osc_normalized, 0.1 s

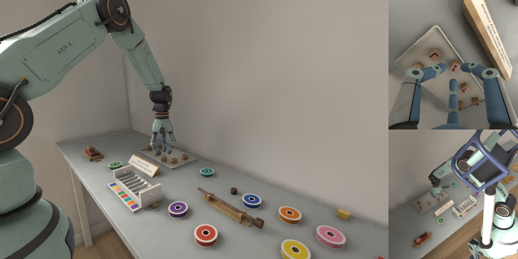R 467 216 57, -1 -1 -100, -46 89 0, 34, tips 0 -24 146, 22 13 146, -21 13 147. Base. Camera 48 -498 372, 62 74 -26, 76 -65 -2

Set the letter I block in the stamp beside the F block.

[0.003, 0.005, -0.019, 0.000, 0.000, 0.000, 0.52, 0.000, 0.000, 0.000, 0.000, 0.000, 0.000, 0.000, 0.000, 0.000, 0.000, 0.000, 0.000]
